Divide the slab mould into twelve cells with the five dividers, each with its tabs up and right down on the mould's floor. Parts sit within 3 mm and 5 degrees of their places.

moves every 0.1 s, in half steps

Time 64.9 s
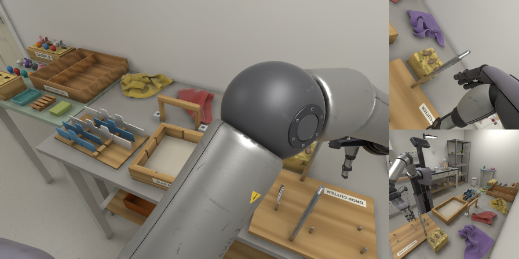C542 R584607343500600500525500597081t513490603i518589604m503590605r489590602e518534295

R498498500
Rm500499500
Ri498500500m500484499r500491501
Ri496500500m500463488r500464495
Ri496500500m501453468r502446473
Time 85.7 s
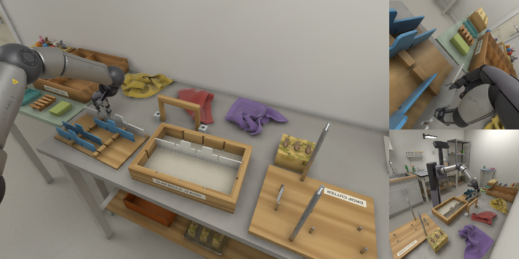C542 R410646436500600501413500549022t513515605i513562606m505537562r491534555e402562372

Rt500504500i500494500
Ri500495499
R498496497t500509499i501491498m500500498r500500498
R498484497t501513497i502487496m500500497
R498466497i502489497r500500497
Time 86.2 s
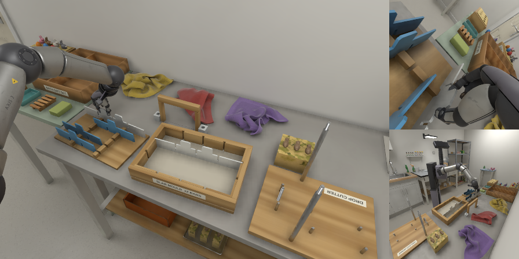C542 R410645436500600501413500549020t513516605i513560605m505537560r491534554e402561372

R499434498t501514497i501488497m500500497
R501408495t501513498r500500498
R517392482t501512498m500500497r500500498
R538394466500498500500r500500498e511430468
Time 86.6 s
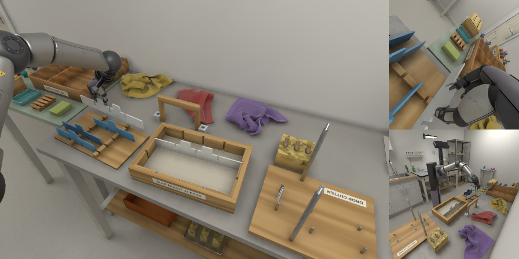C542 R411630435500600501413500549020t513516605i513560605m505537557r491534551e401554369

R565418445500496500500i501489498m500500498r500500498e527436467
R585448428m500500498r500501498e541448471
R597476418500494500500
R600490414500494500500m500500498r500501498
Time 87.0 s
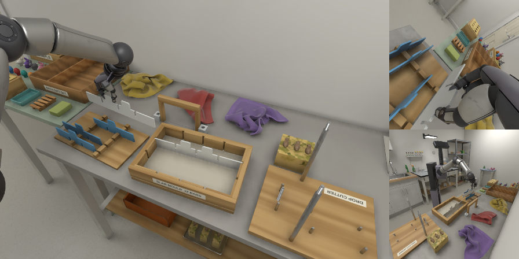C542 R426621423500600501412499547020t513516605i512560605m505537555r491535549e406544364

R602496413498494501500
R602498413498494501500
R603498412
R602498413500494500500t500511498m500501499r500501499
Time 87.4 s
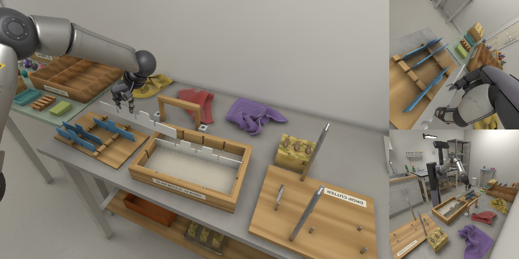C542 R444621408499600501410499544020t513516605i512560605m505537553r491535547e416541360

R602498413
R603498415500494500500e572500475
R603498415500494500500
R603498415500494500500
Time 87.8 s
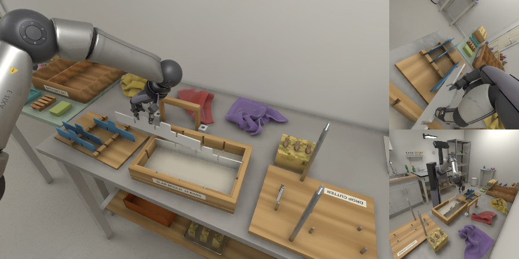C542 R462621394498600502409498541020t513516605i512560605m505538553r491536547e428540356

R602498413500494500500
R600500414
R594508420500496500500
R583518429500496500500
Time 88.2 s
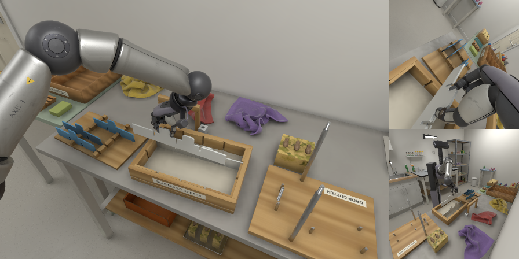C542 R479622380498600502408497538020t513516605i512560605m505538553r491536547e439544352

R559528448
R535530469
R513522487
R502510496
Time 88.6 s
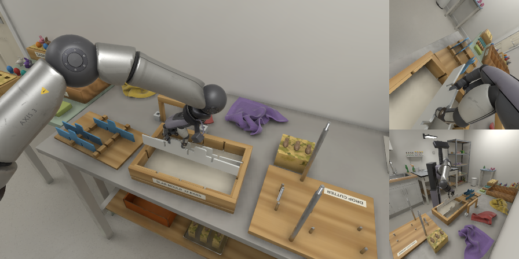C542 R485627374498600502407497537020t513516605i512560605m505538553r491536547e446549350

R497502499
hold
hold
hold
hold
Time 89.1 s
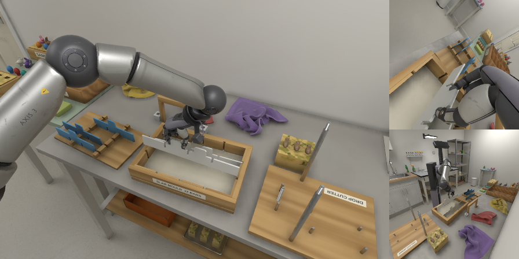C542 R485627374498600502407497537020t513516605i512560605m505538553r491536547e446549350

hold
R498498501
hold
hold
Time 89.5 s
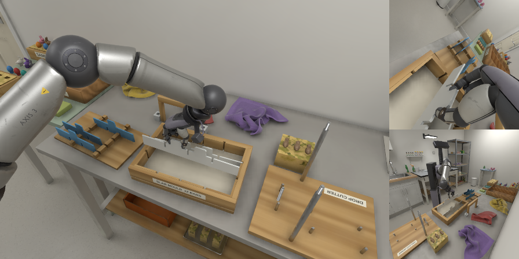C542 R485627374498600502407497537020t513516605i512560605m505538553r491536547e446549350

R497498499
hold
R497500499
R496508500499498498500t499511498
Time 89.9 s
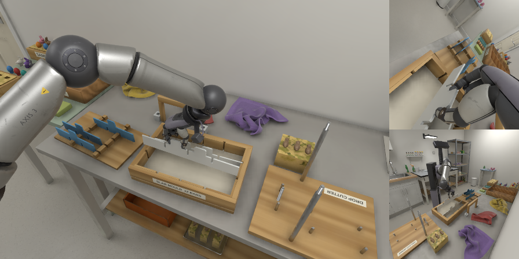C542 R485627375498600502407497537020t513516605i512560605m505538553r491536547e446549350

R496518500496496498500e504510502
R496522500e505512501
R497520499e507512500
R497516499e507510500
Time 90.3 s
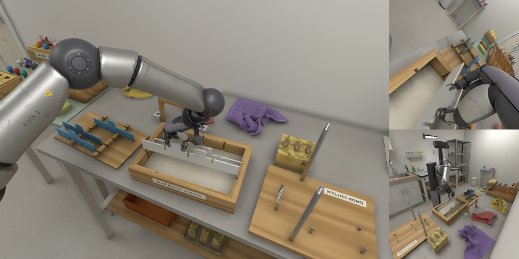C542 R485631375499600500407499536020t511517605i512560605m505538553r491536547e447551350

R497514499
R499512498
R500512500
R500510500499500498500
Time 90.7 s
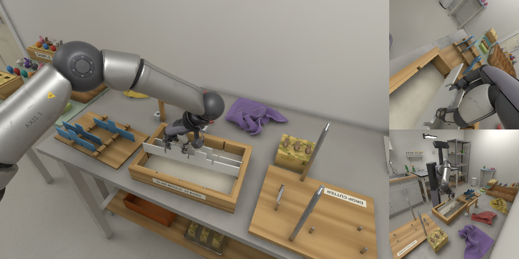C542 R485633375499600500407499536020t511517604i512560605m505538553r491536547e448552351

R499510498498500497500
R497512499
R497516499500500496500
Rt502511498i502489498
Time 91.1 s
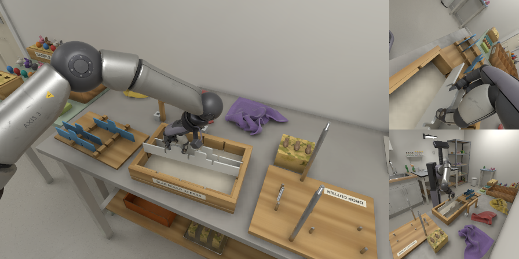C542 R485634375501600500407501536020t511516604i512559605m505538553r491536547e448552351

R500516500498500497500
R500516500
hold
hold
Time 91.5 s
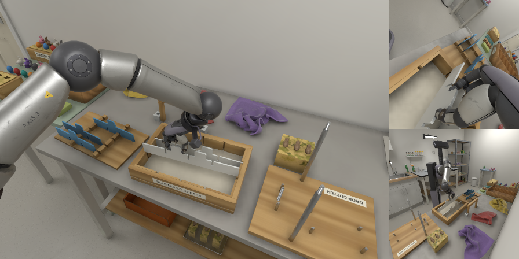C542 R485634375501600499406501535021t512515605i512559605m505538553r491536547e447553351

R500504500
R502494499
R501484502500502500500
R500476500501502502500
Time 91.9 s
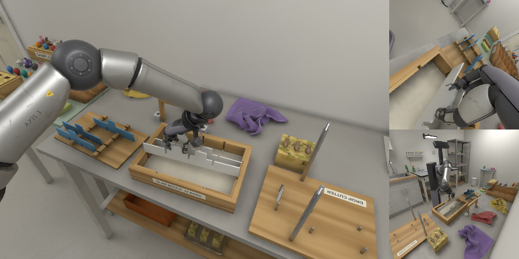C542 R485633375501600499407501536020t512516604i513560605m505538553r491536547e447552351

R497478499
hold
R497494499
hold
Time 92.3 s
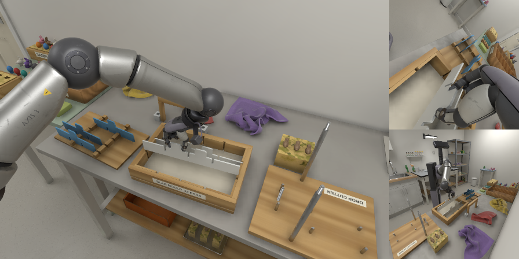C542 R485631375500600499407501536020t512516604i513560605m505538553r491536547e446551351

hold
R499492498499502503500
R499490498500504504500
R499496498
